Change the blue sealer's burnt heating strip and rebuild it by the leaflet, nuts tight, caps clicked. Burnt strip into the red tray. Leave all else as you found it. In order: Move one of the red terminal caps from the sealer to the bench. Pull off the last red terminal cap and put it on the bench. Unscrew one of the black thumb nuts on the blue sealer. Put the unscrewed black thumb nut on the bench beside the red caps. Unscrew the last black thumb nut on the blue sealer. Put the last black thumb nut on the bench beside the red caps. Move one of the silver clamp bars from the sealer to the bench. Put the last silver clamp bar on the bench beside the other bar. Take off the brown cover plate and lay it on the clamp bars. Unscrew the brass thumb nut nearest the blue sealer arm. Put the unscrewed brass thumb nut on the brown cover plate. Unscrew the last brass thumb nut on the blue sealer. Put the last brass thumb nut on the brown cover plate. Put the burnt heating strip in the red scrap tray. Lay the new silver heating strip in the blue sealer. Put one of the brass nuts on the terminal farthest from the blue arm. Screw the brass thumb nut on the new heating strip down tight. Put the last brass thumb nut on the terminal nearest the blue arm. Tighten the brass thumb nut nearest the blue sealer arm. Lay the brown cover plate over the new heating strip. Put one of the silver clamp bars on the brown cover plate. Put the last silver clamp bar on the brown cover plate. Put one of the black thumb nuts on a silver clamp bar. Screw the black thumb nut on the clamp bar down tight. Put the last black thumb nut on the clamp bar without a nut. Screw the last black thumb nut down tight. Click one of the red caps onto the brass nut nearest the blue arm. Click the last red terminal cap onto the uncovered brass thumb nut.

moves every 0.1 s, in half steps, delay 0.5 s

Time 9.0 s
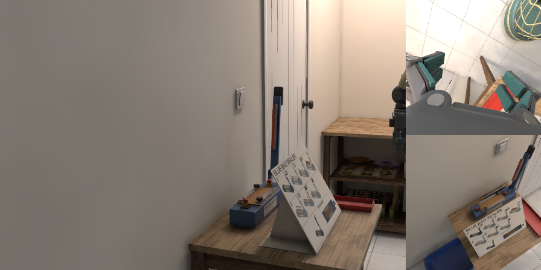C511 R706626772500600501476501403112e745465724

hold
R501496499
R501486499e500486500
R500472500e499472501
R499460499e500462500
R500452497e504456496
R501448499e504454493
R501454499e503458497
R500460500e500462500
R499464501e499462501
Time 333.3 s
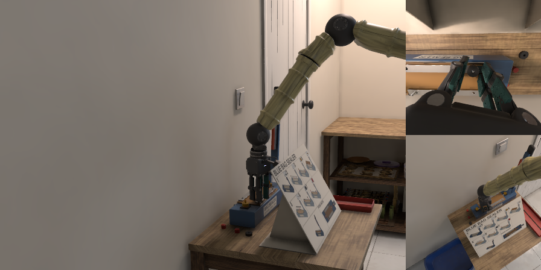C511 R548649697500600500441501419032e626501713

R500498497500398500500
R501498499499398499500
R501498499499404499485e514524529
R500500500500432500500
R500500500500472500500
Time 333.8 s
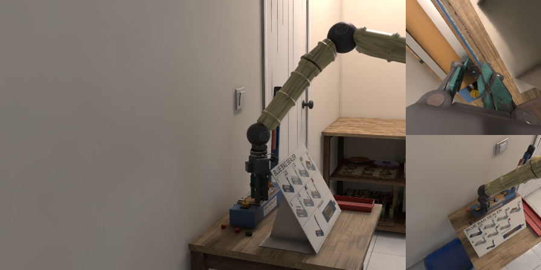C511 R548649697500600500534500406031e631508724

R500500500500530500500
R500500500501580501500e495482485
R500500500501602501496
R500500500501608501500
R500500500501608501500
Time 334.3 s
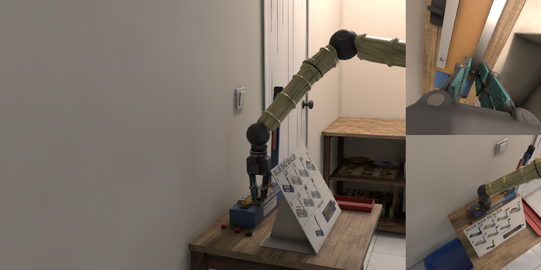C511 R548649697500600500594500465021e634514731

R500500500501606501500e485474465
R500500500503606500500
R500500500501606499500
R501500499501606501500e483474456
R501500499503604500500
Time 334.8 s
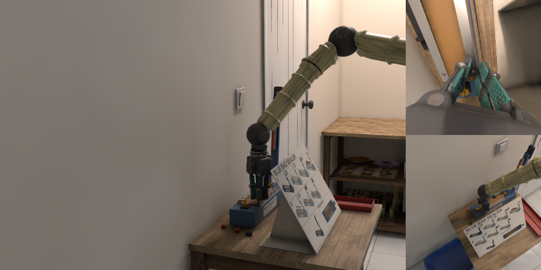C511 R548649697500600500552500415020e632510726

R500500500501604499500
R501500499501606499500
R501500499503604500500e482480444
R501500499501604499500
R501498499500604500500
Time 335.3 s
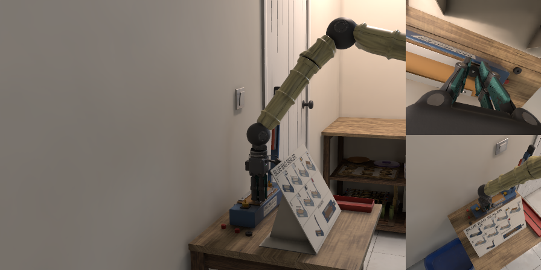C511 R548649697499600500454499411020e628503716

R501498499501606499500
R500498497501604499500e484490440
R500498497503604500500
R501498499503604500500
R500498497501596499500e488498447
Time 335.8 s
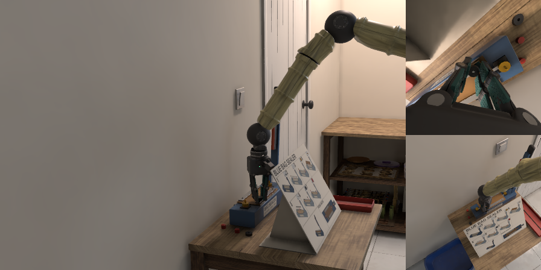C511 R548649697500600500400500491020e623497702

R499498499501558499500
R500498500501520501500
R500498500501502501500
hold
R500498497500498500511
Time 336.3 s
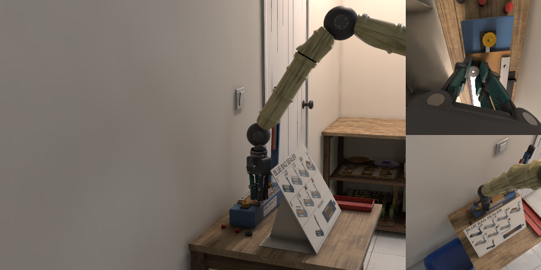C511 R548650697500600500440500580020e618494685

R500498497500496500500
R500498497500486500500
R501498499500450500500
R503498500500416500500
R501500501500402500500e513504554
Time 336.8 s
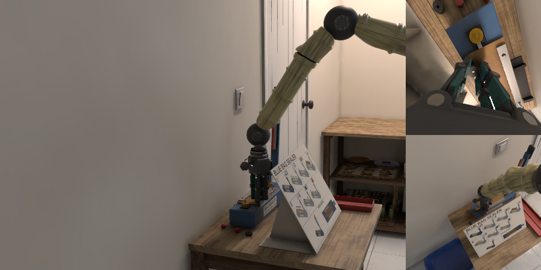C511 R548650697500600500464500593020e617495681

R501500501500398500500
R500498500500398500500
R501498499500398500500e516510560
R501498499500398500500
R501498501499398499500
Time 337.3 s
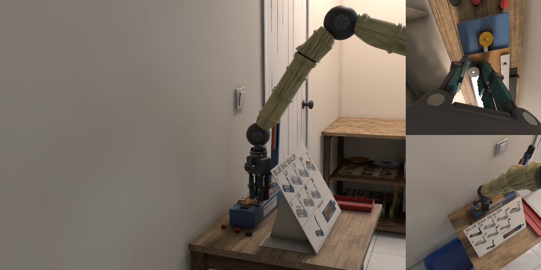C511 R548649697500600500433500574031e619494686

R500500500499400499500e519520557
R501500499500400500500
R501500499499400501500
R501498499499400501500e519522551
R501498501500400500500
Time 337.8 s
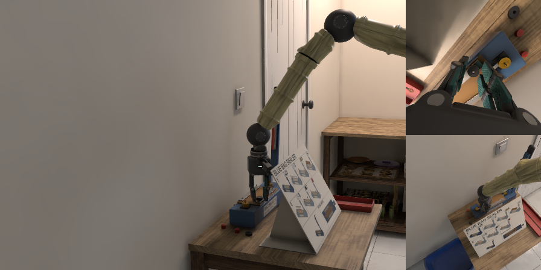C511 R548649697500600501401500485031e623497702

R500498500500398500500e518526546
R500500497499400499500
R501500499499398499500
R501500499500398500500e513528533
R501498499500400500500
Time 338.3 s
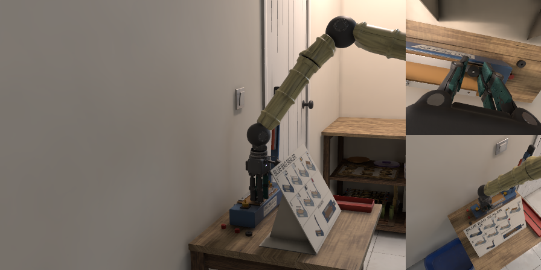C511 R548649697499600500457500410031e628503716

R501498499500398500500
R500500500500404500485e514526529
R501500499500432500500
R503500500500472500500
R500500500500530500500
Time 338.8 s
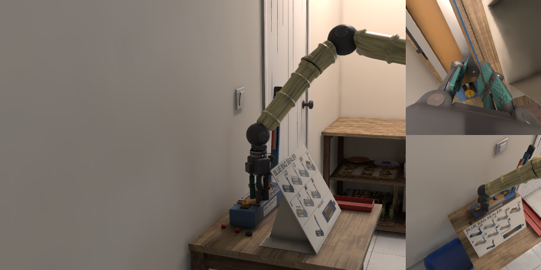C511 R548649697500600500551500414031e632510727

R500500500500582500500
R500500500500602500500
R501500501501606501500e488476474
R503500500501606501500
R503500500501606501500
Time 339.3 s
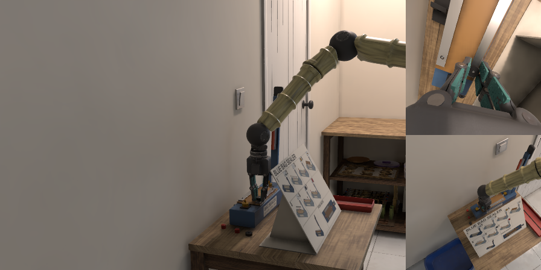C511 R548649697500600501595500468020e634515732

R501500499501606499500e483474461
R501500499501606499500
R503500500501604499500
R503500500501606499500e483472450
R501500499503606500500e481478452
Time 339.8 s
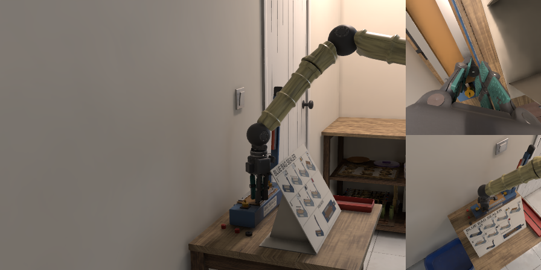C511 R548649697499600500533500406020e631509726

R501498499501604499500
R501498499501604499500
R501498499501604499500
R501498499501604499500e482486442
R501498499501604499500
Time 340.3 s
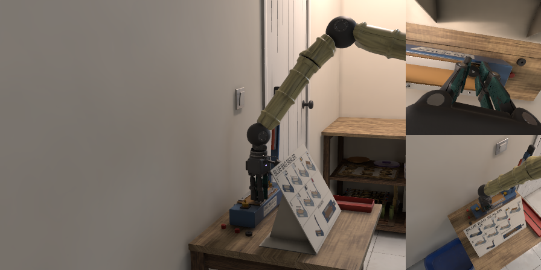C511 R548649697499600499437499422020e627502714

R501498499501604499500
R501498499501604499500e484492440
R500498497501604499500
R500498497501596499511e487498443
R500498497503554500500
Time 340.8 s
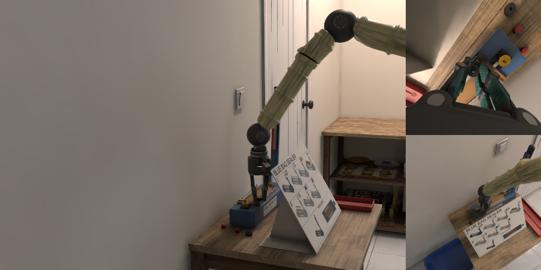C511 R548650697499600499401500512020e622496700

R501498499503508500500
R503498500500456500500
R501498501500414500500e513500552
R501500501500400500500
R500500500500398500500
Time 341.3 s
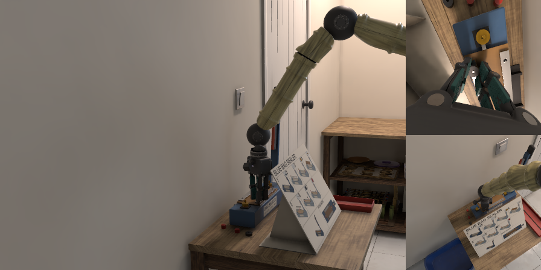C511 R548650697500600499455500589024e618495684

R500498497500398500500e515510559
R501498499500398500500
R501498501500400500500
R501498501499400499500e516520557
R501498499499400499500
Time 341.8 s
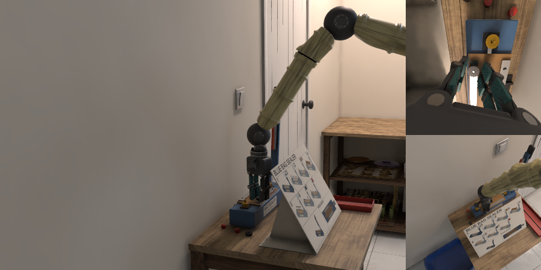C511 R548650697500600500420500559031e620495691

R501500499500400500500e519522554
R500500497500398500500
R501500499500398500500
R500498500500400500500e517526547
R500498500499400499500
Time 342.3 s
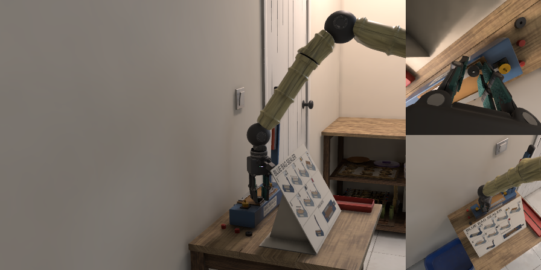C511 R548649697500600500406500466031e624498706

R501500501499398499500
R501500499500398500500
R501498496499400501500e515526535
R501498499500400500500
R501500501500398500500
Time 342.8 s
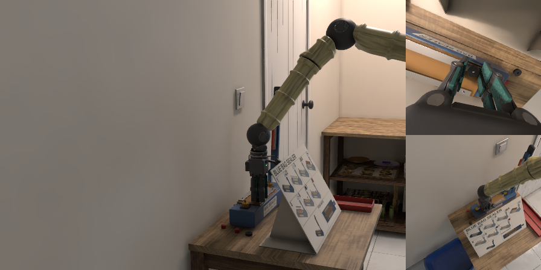C511 R548649697500600501476501403031e629505719

R500500500499404499485e513522525
R500498497499432499500
R501498499500464500500
R501498499501484501500
hold
